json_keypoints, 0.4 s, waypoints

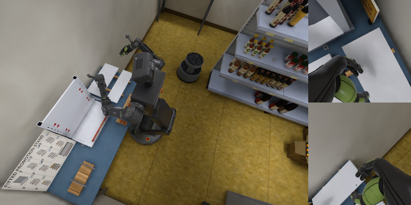R 450 -404 252, 40 77 -50, 56 -63 -53, 36, tips 15 21 124, 24 73 125, 7 72 125, -10 40 66, -22 39 59. L 531 -95 136, 22 -71 -67, -4 -69 72, 46, tips 15 -16 125, 24 -77 126, 6 -77 125, -10 -41 66, -22 -40 59. Base. Camera -117 481 1394, 6 -40 -91, -94 -33 8
{"right": {"points": [402.4, -496.6, 311.7, 434.4, -386.4, 266.7, 466.0, -422.2, 236.8], "thumb": [15.0, 20.9, 124.0], "index": [23.8, 72.5, 125.4], "middle": [6.5, 72.1, 125.4], "ring": [-9.8, 40.4, 65.9], "little": [-21.6, 39.5, 59.3]}, "left": {"points": [504.2, -9.6, 216.1, 529.7, -117.9, 160.2, 532.5, -72.3, 112.3], "thumb": [14.6, -16.3, 124.5], "index": [23.7, -77.3, 125.7], "middle": [6.1, -77.5, 125.0], "ring": [-10.0, -40.6, 66.3], "little": [-21.8, -39.6, 59.0]}, "base": [0.0, 0.0, 0.000]}

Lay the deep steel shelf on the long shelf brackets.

{"right": {"points": [401.5, -496.4, 312.1, 433.8, -386.3, 267.2, 465.2, -421.8, 237.4], "thumb": [14.7, 20.7, 124.4], "index": [23.8, 72.0, 125.5], "middle": [6.5, 72.3, 125.4], "ring": [-9.8, 40.4, 66.7], "little": [-21.4, 39.6, 59.3]}, "left": {"points": [503.6, -9.5, 216.7, 529.2, -117.7, 160.7, 532.0, -72.1, 112.9], "thumb": [14.7, -16.2, 124.6], "index": [23.7, -77.5, 125.6], "ring": [-10.0, -40.6, 65.8], "little": [-21.4, -39.7, 58.4]}, "base": [10.0, 6.5, 0.068]}
